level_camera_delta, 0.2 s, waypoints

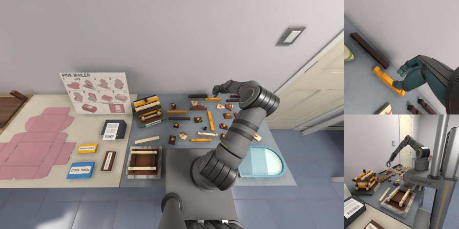R 325 670 596, -1 100 0, -3 0 100, 22, tips 13 22 105, 17 57 106, 4 56 105. Base. Head 0 58. Camera 745, 0 85 53, 100 0 0

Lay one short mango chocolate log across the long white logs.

R509524510502501500499t500500500i501501500m500500500 B500500500 E499498
